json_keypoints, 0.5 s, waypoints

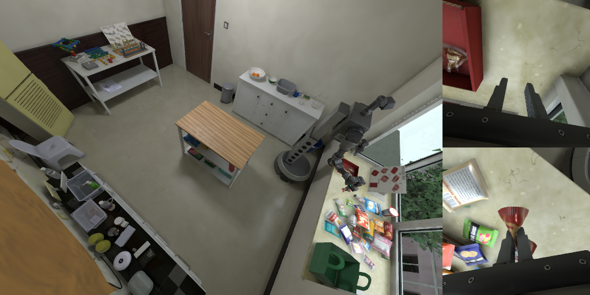R 459 -358 719, 15 -3 -99, -70 70 -13, 6. L 463 236 737, 30 -2 -95, -1 100 -3, 32. Base. Camera -522 -1715 2180, -24 50 -83, 80 59 12
{"right": {"points": [441.1, -354.1, 837.9, 468.3, -367.3, 721.0, 450.1, -348.9, 717.6]}, "left": {"points": [426.1, 238.7, 851.6, 462.5, 261.8, 736.7, 462.8, 209.9, 738.1]}, "base": [0.0, 0.0, 0.000]}

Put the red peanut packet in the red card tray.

{"right": {"points": [453.3, -183.5, 854.6, 493.1, -181.4, 740.7, 480.8, -158.5, 739.8]}, "base": [0.1, 0.0, 0.000]}
